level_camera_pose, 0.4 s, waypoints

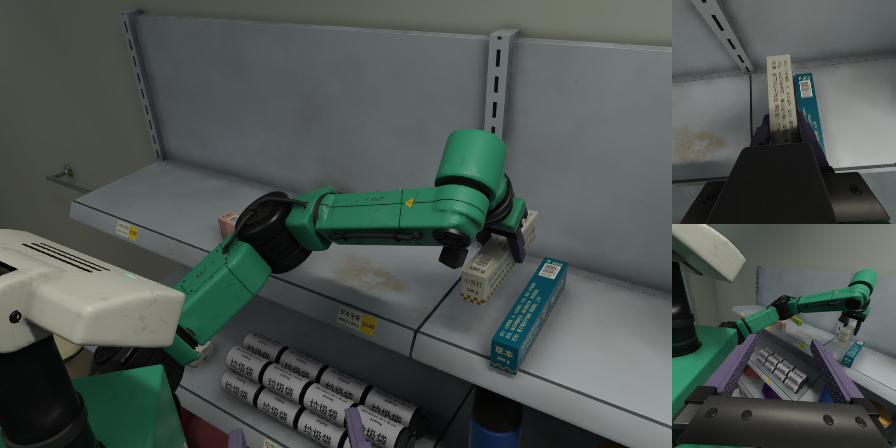R -58 360 298, -14 7 99, 99 -3 14, 80. L 206 448 675, 34 81 48, 81 1 -59, 33. Camera 1810, -4 50 87, 100 7 0
R486590325486507599599497514080 L551612419534581548581501441033

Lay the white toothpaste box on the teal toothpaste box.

R486590324486507599599497514080 L562614412533581548582500443023
